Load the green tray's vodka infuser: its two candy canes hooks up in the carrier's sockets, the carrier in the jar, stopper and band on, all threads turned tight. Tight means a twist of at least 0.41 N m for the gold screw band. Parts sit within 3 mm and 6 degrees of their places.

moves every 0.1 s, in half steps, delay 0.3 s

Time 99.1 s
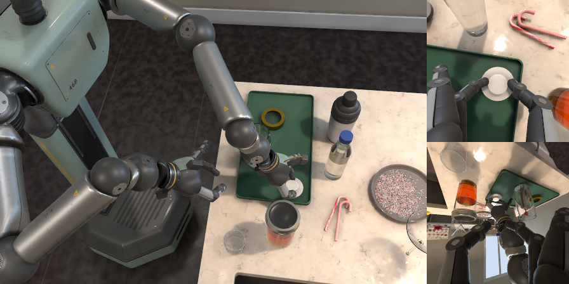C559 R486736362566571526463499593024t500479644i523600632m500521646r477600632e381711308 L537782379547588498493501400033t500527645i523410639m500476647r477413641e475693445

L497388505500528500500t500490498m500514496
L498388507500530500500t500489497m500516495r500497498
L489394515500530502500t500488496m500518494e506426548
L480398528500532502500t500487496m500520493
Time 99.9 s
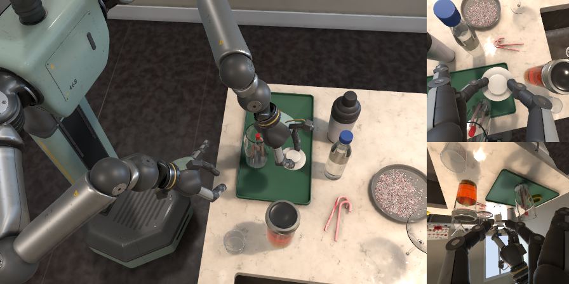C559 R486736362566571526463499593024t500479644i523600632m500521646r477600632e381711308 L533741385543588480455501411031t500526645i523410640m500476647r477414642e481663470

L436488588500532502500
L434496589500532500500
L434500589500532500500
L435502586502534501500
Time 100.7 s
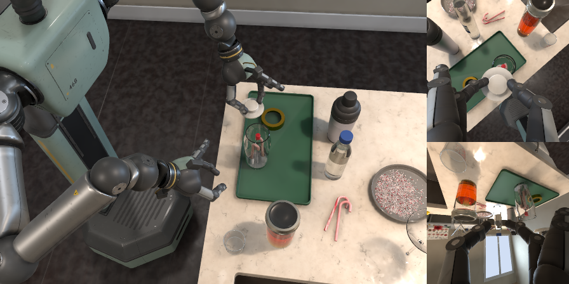C559 R486736363566571526463500593024t500479644i523600632m500521646r477600632e381711308 L508734419528588461417501444031t500526645i523410640m500476647r477414642e482659519

L501508489
L498500499500502500500
L497496503
hold
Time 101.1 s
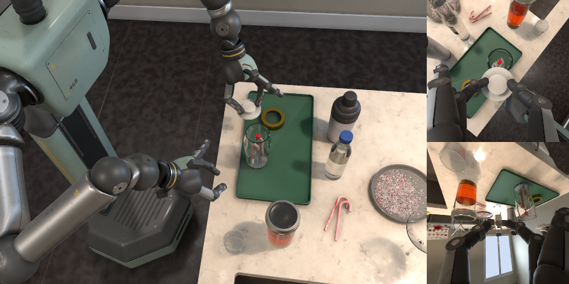C559 R487737362565571526463499593024t500479644i523600632m500521646r477600632e381711308 L508738417521589459411500455031t500526645i523410640m500476647r477414642e483661521

hold
hold
hold
L498500499
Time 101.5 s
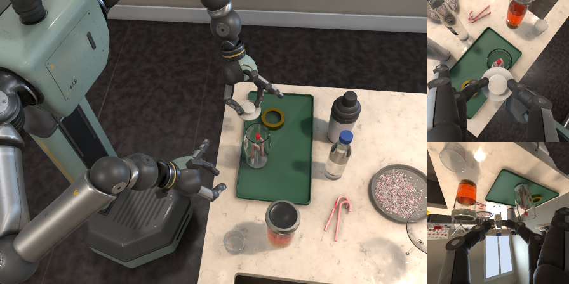C559 R486736362566571526463500593024t500479644i523600632m500521646r477600632e381711308 L508738417521588458411501455031t500526645i523410640m500476647r477414642e483661521

hold
L498498500
hold
hold
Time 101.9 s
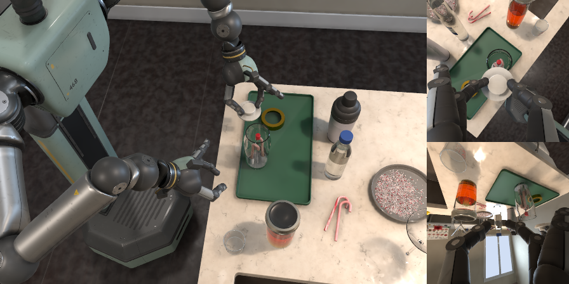C559 R486736362566571526463500593024t500479644i523600632m500521646r477600632e381711308 L508738417521588458411501455031t500526645i523410640m500476647r477414642e483662520

L500500494
L504504484
L510508473
L515512463
L515516461
L514518466500500498500
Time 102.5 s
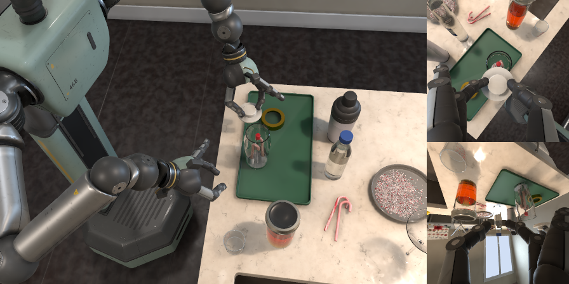C559 R486736362566571526463500593024t500479644i523600632m500521646r477600632e381711308 L509738415521588458411501455031t500526645i523410640m500476647r477414642e483662518

L509518477
L505518486
L503516495
L500514502
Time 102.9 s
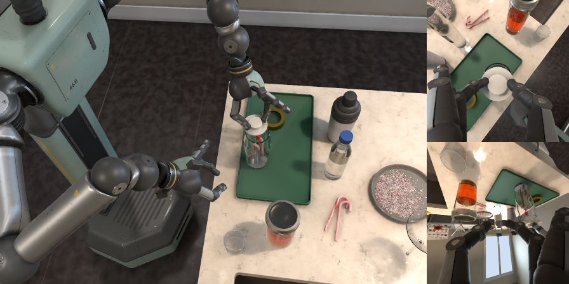C559 R487736362566571526464500593024t500479644i523600632m500521646r477600632e381711308 L512742407522588459411501455031t500526645i523410640m500476647r477414642e486663510

L499510502
L497506503
hold
hold
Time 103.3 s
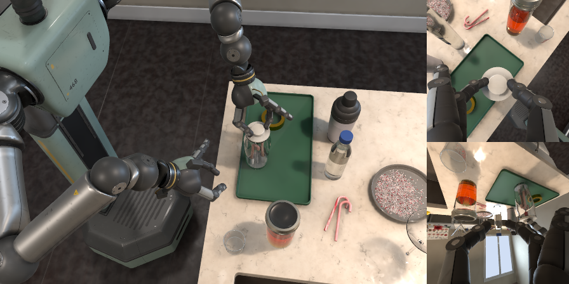C559 R486736362566571526463500593024t500479644i523600632m500521646r477600632e381711308 L514746405522588458411501455031t500526645i523410640m500476647r477413642e487665507

hold
L498502500t500490498i500502501m500516496r500499499
Lt500502503i500505503m500502502
Lt500527505i500506503m500482504r500505502
L499502502t500544501i500508503m500458501r500508503
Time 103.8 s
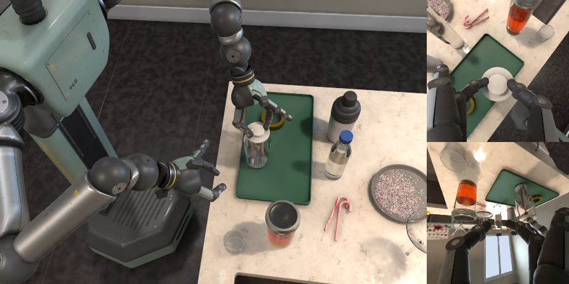C559 R486736362566571526463500593024t500479644i523600632m500521646r477600632e381711308 L513747405522588458411501455031t500526645i523410640m500476647r477413642e487666507

Lt500541499i500508503m500455498r500505501
Lt500529496i500508503r500502500
Lm500484496
Lt500509497m500493498r500501499
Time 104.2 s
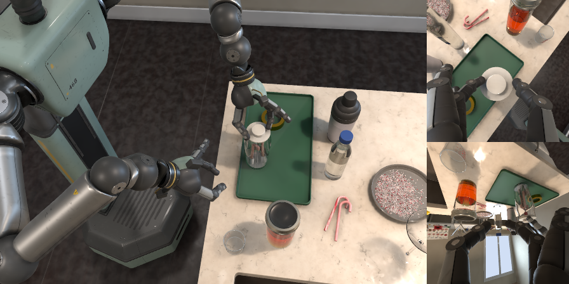C559 R486736362566571526463500593024t500479644i523600632m500521646r477600632e381711308 L513747405522588458411501455084t500553650i523420644m500451651r477424647e487666507

Lt500506498
hold
Lt500502499
hold
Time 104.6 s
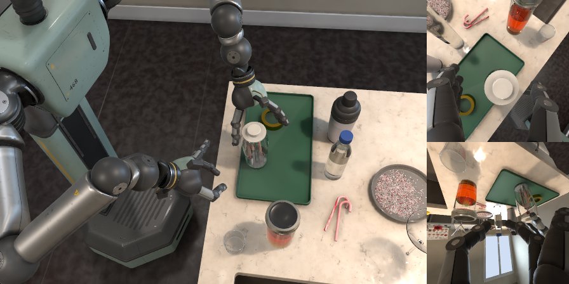C559 R487736362566571526463500593024t500479644i523600632m500521646r477600632e381711308 L513748405522588458411501455126t500573646i523425646m500427647r477426647e487666507

hold
hold
hold
hold
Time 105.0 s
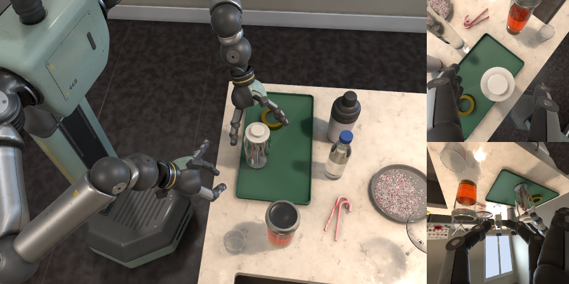C559 R486736362566571526463500593024t500479644i523600632m500521646r477600632e381711308 L513747405522588458411501455126t500575645i523426646m500426647r477426646e487666507

hold
hold
L497490505t500498500i500502500m500502500r500502500
L494478508500498502500t500495500i500506500m500505500r500506500
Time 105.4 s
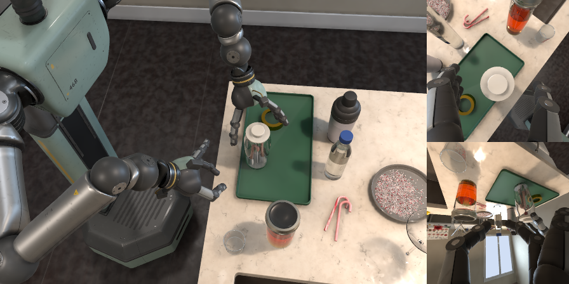C559 R486736362566571526463500593024t500479644i523600632m500521646r477600632e381711308 L513747405522588458411501455126t500575645i523426646m500426647r477426646e487666507

L489462513500488506500t500492500i500508500m500508500r500509500
L483452521497474513500t500490500i500510500m500509500r500510500
L468456529493454522500t500490500i500510500m500510500r500510500
L453466536491440529500t500492500i500510500m500510500r500510500e491484521
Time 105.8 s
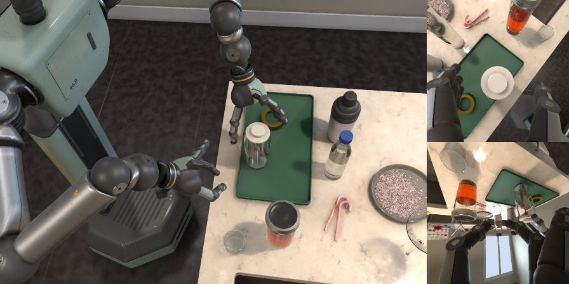C559 R487736362566571526463500593024t500479644i523600632m500521646r477600632e381711308 L513745405522588458411501455126t500573645i523429647m500429647r477429647e487665508

L448474540491434531500t500493500i500504500m500509500r500505500
L445476543492432533500t500494500i500505500m500504500r500505500
L447480542494432533500i500500499m500499500r500500499
L449480544494430533500t500501500i500503500m500501500r500503500
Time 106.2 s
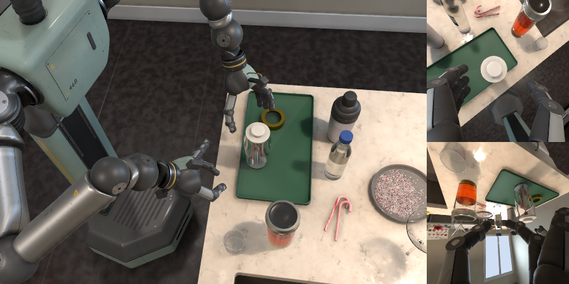C559 R486736362566571526463500593024t500479644i523600632m500521646r477600632e381711308 L507737411521590461430486430103t500562645i523441647m500441647r477442647e485661512

L457482544495430530500t500503499i500501500m500500499r500501500e490490519
L464484546495428528500t500499499i500503500m500502499r500502500e481474521
L473486548495426528500t500498500i500501500m500499500e482478525
L482488550495426528500t500492500i500504500m500503500r500504500e480480528
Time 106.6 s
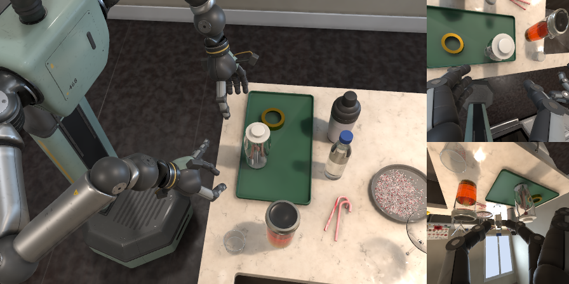C559 R486736362566571526463500593024t500479644i523600632m500521646r477600632e381711308 L494732421517593467487469406095t500558646i523445646m500445647r477446646e482659519

L494492549497426528500t500498500i500501500m500501500r500500501e482484527
L506494550496426526500t500498500i500502500r500501500e484490525
L516500546498424523500i500499500r500499500e485488522
L523508542498424523500e491496515
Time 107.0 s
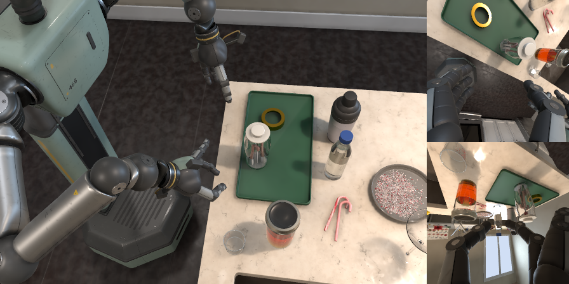C559 R486736362566571526463500593024t500479644i523600632m500521646r477600632e381711308 L489729431515595472545469416090t500555645i523447646m500447647r477448646e477654526

L529518534497426521500r500499500e500504506
L534526527499426521500e503500495
L535534518499424519500e509504485
L538540511500424516500
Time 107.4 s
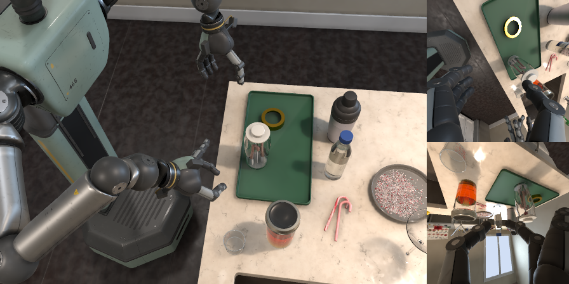C559 R486736362566571526463500593024t500479644i523600632m500521646r477600632e381711308 L493730441512597478587480456090t500554645i523447646m500447646r477448647e475654531

L539544507500424516500
L540548502502426516500
L541550500501426514500
L540552496501426512500e525528461
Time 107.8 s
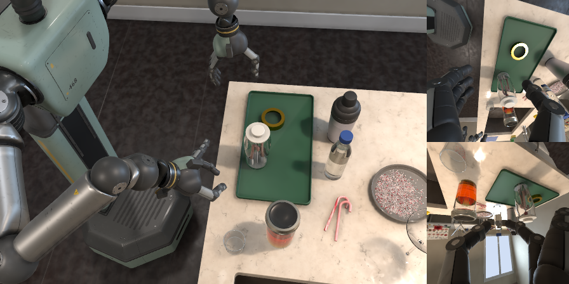C559 R486736362566571526463500593024t500479644i523600632m500521646r477600632e381711308 L502738445509598484599493511090t500554645i523447646m500447646r477448647e478657527

L540554494503426512500e524526457
L541556492502426510500e524532455
L543558491502426510500e525538450
L542558494504428507500e523540453
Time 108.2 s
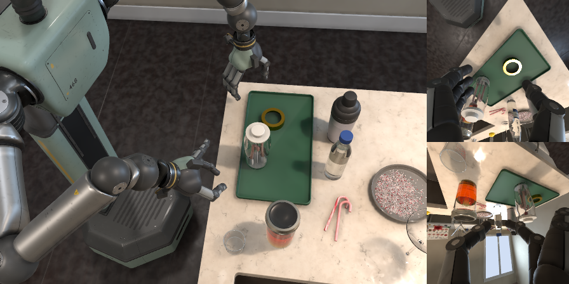C559 R487736362566571526464500593024t500479644i523600632m500521646r477600632e381711308 L510748444506599489582502557090t500554645i523447646m500447646r477448647e482661522

L540562494504426507500e522544449
L537564493503428505500e518546450
L532560494505434505500
L524554496505442503500
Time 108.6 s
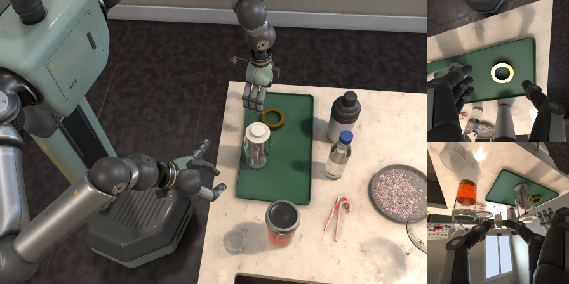C559 R487736362566571526464500593024t500479644i523600632m500521646r477600632e381711308 L521763443502600495532504595090t500554645i523447646m500447646r477448647e489671509

L514538499502458501500
L504520501500476500500
L499506502500490500500
hold
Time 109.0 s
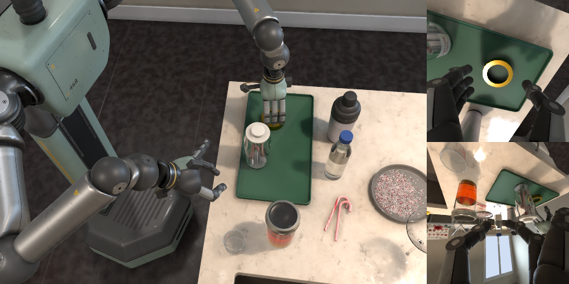C559 R487736362566571526464500593024t500479644i523600632m500521646r477600632e381711308 L527777441500600500485500599090t500554645i523447646m500447646r477448647e491680501

L498498500
hold
hold
L499504502
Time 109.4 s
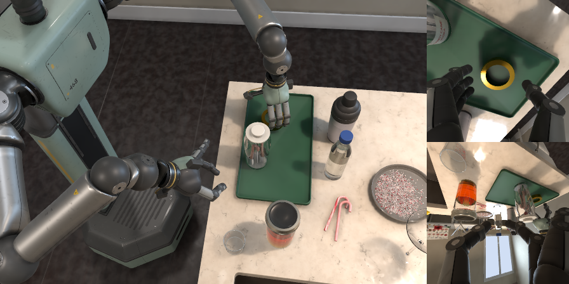C559 R486736362566571526463500593024t500479644i523600632m500521646r477600632e381711308 L528778441500600500478500597090t500554645i523447646m500447646r477448647e491681501

L500510502
L503518503500502498500
L502524501
L500526502
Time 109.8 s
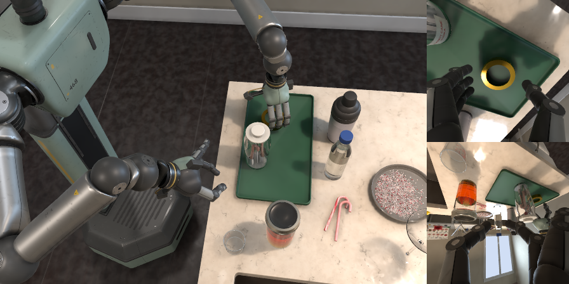C559 R486736362566571526463500593024t500479644i523600632m500521646r477600632e381711308 L528779441500600500478500598090t500554645i523447646m500447646r477448647e491681501

L499524502
L499520502
L499518502
L498514500
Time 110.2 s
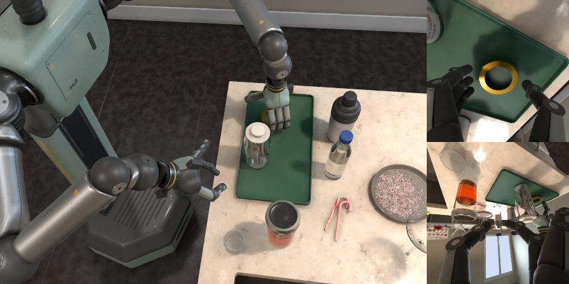C559 R486736362566571526463500593024t500479644i523600632m500521646r477600632e381711308 L529785441500600500479500598090t500554645i523447646m500447646r477448647e492685500

L498508500
hold
hold
Lt500497500i500504500m500504500r500504500
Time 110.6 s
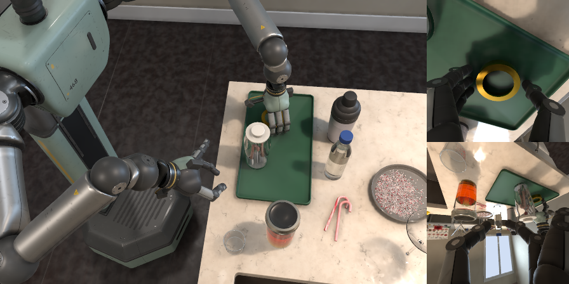C559 R486736362566571526463500593024t500479644i523600632m500521646r477600632e381711308 L529788441500600500479500598090t500554645i523447646m500447646r477448647e492687500

Lt500493500i500508500m500507500r500507500
Lt500490500i500511500m500510500r500510500
Lt500489500i500512500m500512500r500511500
Li500506500m500505500r500505500
Lt500501500i500505500m500501500r500505500
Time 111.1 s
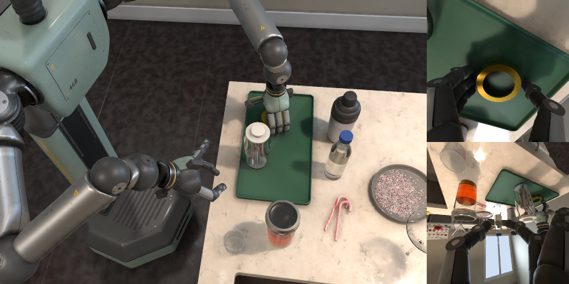C559 R486736362566571526463500593024t500479644i523600632m500521646r477600632e381711308 L529788441500600500479500598083t500552645i523451646m500451646r477452647e492687500

Lt500503500i500501500r500501500
Lt500496500i500503500m500505500r500503500
Lt500488500i500506500m500508500r500506500
Lt500484499i500509500m500510500r500509500
hold
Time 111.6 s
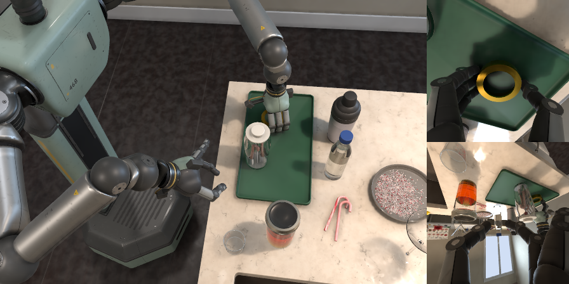C559 R486736362566571526463500593024t500479644i523600632m500521646r477600632e381711308 L529788441500600500479500598075t500549645i523459646m500456646r477459647e492687500

Lt500483498i500511499m500515499r500507499
Lm500516499
Lm500516498
hold
Rt500497502i500503498m500503502r500503498
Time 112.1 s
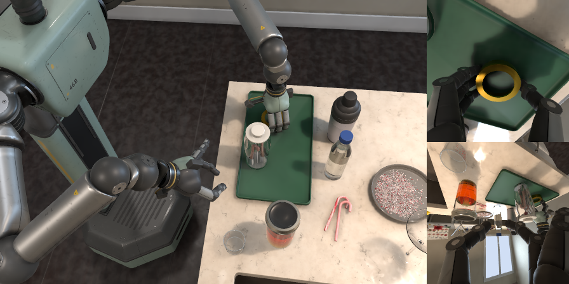C559 R486736362566571526463500593024t500479644i523600632m500521646r477600632e381711308 L529788441500600500479500598071t500545645i523462647m500457647r477465646e492687500

Rt500484505i500496503m500515504r500496503
Rt500468505i500485510m500531504r500485510
Rt500456500i500477514m500545499r500477514
Rt500459496i500479511r500479511
Rt500473495m500524495
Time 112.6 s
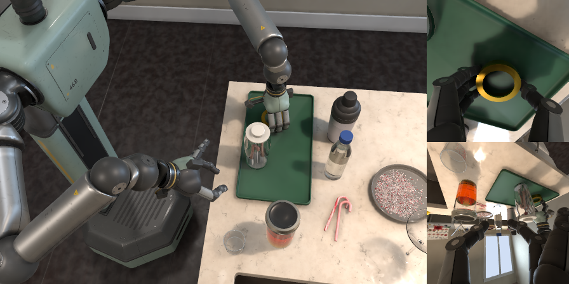C559 R486736362566571526463500593052t500465649i523595635m500535651r477595635e381711308 L529788441500600500479500598071t500545645i523462647m500457647r477465646e492687500

Rt500485496
Ri500498501r500498501
Rt500497499
R499500504501498498500t500502499i500495500m500496500r500495500 L497498505
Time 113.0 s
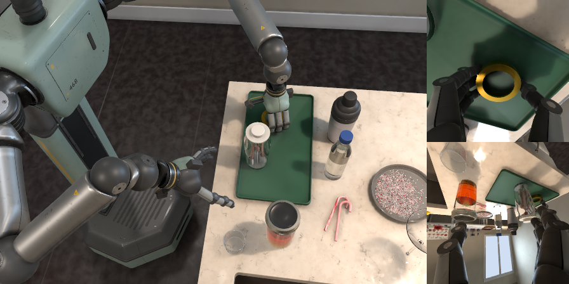C559 R486736362566571526463500593126t500428646i523575646m500572647r477575646e381711308 L529788441500600500479500598071t500545645i523462647m500457647r477465646e492687500

R500504506503496497500t500504499i500494500m500495500r500494500 L497492505
R500516516504490493500t500504500i500495500m500495500r500495500 L499476502
R503534530509482487500t500504500i500496500m500496500r500496500 L498454500500504500500e497472497
R506550542514476482500t500501500i500499500m500501500r500499500 L498430499500514500500e495456495
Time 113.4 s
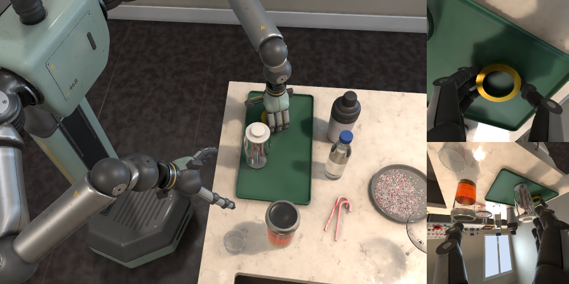C559 R487737363566570528462499593124t500428645i523570647m500570647r477570647e380712308 L529788441500600500479500598071t500546645i523462647m500457647r477465646e492686500

R508560548517472477500t500503501i500498500m500499500r500498500 L495410495502526500500e491446496
R507564554518470475500t500499500 L492398494502536500500e485430489
R510564555518470473500t500501500i500499500m500500499r500499500 L494392491500538500500e480422485
R513558552516474473500t500504500i500498500m500499500r500498500 L493392489500540500500e479428481
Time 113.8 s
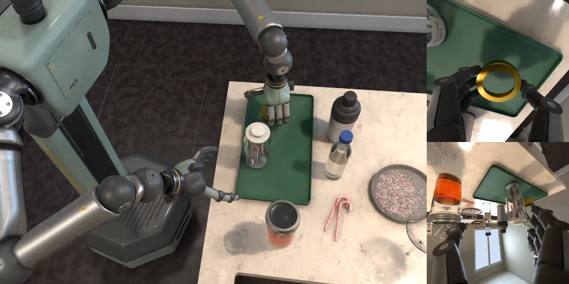C559 R488745370567561542449497586119t500431645i523567647m500568647r477567647e375718308 L529777441500600500486500599071t500546645i523462647m500457647r477465646e491681501

R519544545515478476500t500501500i500500499r500500499 L490398486500542502500e475430473
R519530536510484481500t500501500i500499500r500499500 L487404472500544502500e469430460
R514516521506492490500t500500499i500501500r500501500 L481414455502546500500e468440448
R507504511 L470432437502548500500e473458435
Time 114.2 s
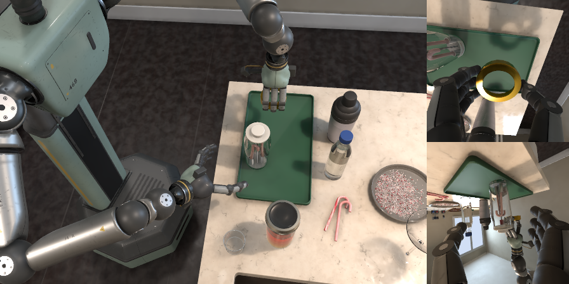C559 R491758381566541563432498573116t500433646i523564647m500567647r477564647e371731312 L527754438501600500516500599071t500546645i523462647m500457647r477465646e487665500

L461458419500548500500e477476425
L459482411500546500500
L460494407500548500500
L465508420500548500500
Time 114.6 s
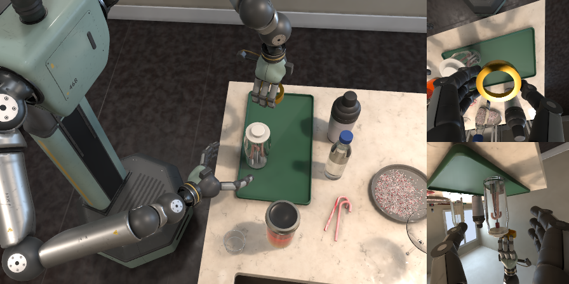C559 R494761386565534568427500569115t500433645i523565647m500566647r477565647e374736315 L523737427500600500550500587071t500546645i523462647m500457647r477465646e481651490

L473526443500550500500
L484532469500540500500
L491524490500522500500
L496514501498508500500
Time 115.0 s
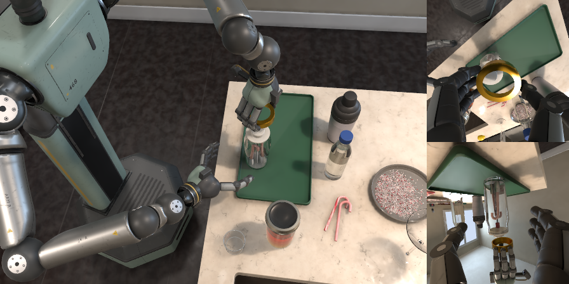C559 R494761385565534568428500569115t500433645i523565647m500566647r477565647e374737315 L515737408500600501578499563071t500546645i523462647m500457647r477465646e476650474

hold
hold
hold
hold
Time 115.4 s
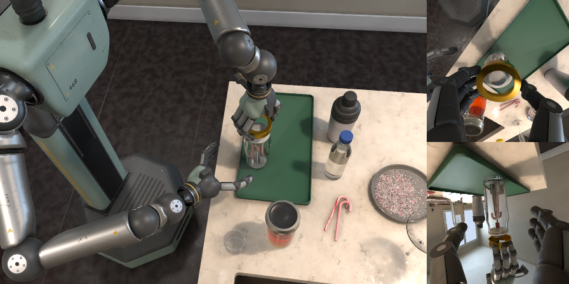C559 R494761385565534568428500569115t500433645i523565647m500566647r477565647e374737315 L514742405500600500586500551071t500546645i523462647m500457647r477465646e476652470

hold
L500498506
hold
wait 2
R504502507
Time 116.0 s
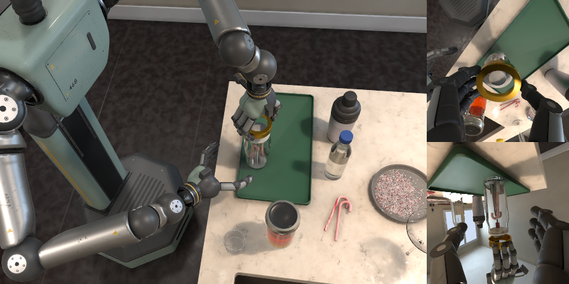C559 R494761385565534568428500569115t500433645i523565647m500566647r477565647e374737315 L514742405500600500586500551071t500546645i523462647m500457647r477465646e476652470

R509506512
R520512522500500498500
R528516528
R535520534
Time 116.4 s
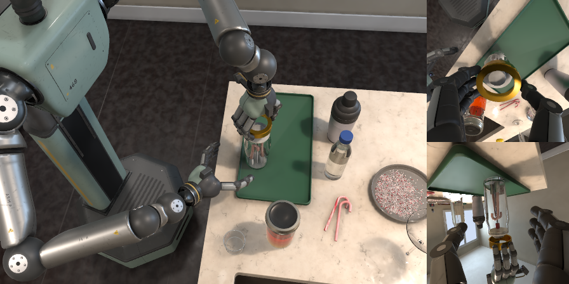C559 R495762386565534568428500569115t500433645i523565647m500566647r477565647e374737316 L514742405500600500586500551071t500546645i523462647m500457647r477465646e476652470

R538520538
R539522542
R537520540
R532514537
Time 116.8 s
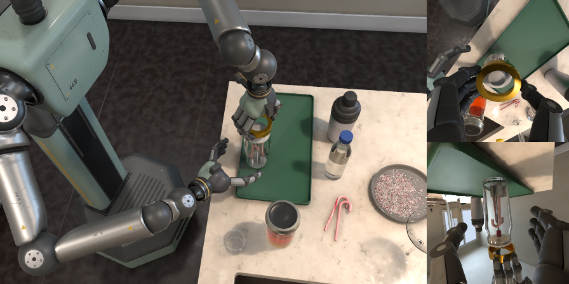C559 R503767393565534568427500569115t500433645i523565647m500566647r477565647e383741321 L514742405500600500586500551071t500546645i523462647m500457647r477465646e476652470

R527512532
R521510526
R516508521
R508504515 L497498503
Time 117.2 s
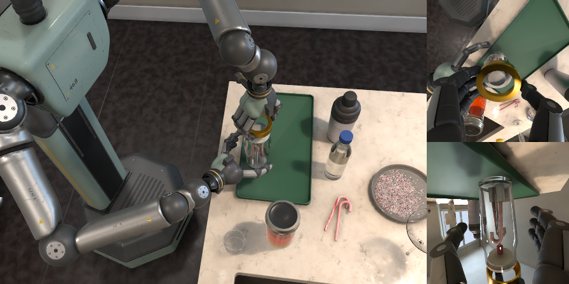C559 R511771401565534568427500569115t500433645i523565647m500566647r477565647e391745327 L514742405500600500586500551071t500546645i523462647m500457647r477465646e476652470

R504502509
hold
hold
hold
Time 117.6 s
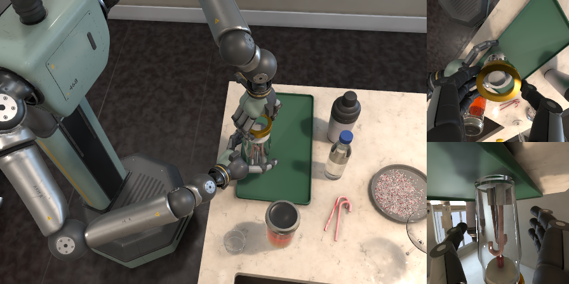C559 R513772404565534568428500569115t500433645i523565647m500566647r477565647e394746329 L514742405500600500586500551071t500546645i523462647m500457647r477465646e476652471

hold
hold
R498498500
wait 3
Rt500504500i500496500m500497500r500496500
Rt500507500i500493500m500494500r500493500
Rt500510500i500490500m500491500r500490500
Rt500510500i500489500m500490500r500489500
Ri500489500m500489500r500489500
Rt500506500i500489500m500489500r500489500
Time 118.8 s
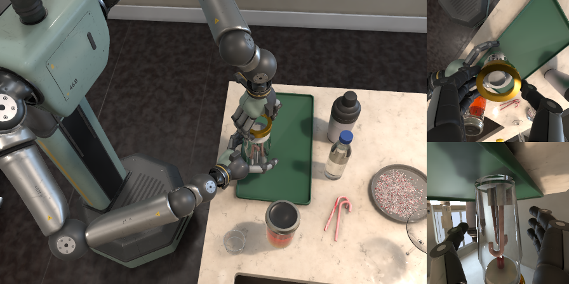C559 R513772403565534568428500569106t500438645i523560647m500561647r477560647e394745329 L514742405500600500586500551071t500546645i523462647m500457647r477465646e476652471

Rt500506500i500489500m500489500r500489500
Rt500507500i500489500m500489500r500489500
Rt500508500i500488500m500488500r500488500
Rt500509500i500501500m500489500r500501500
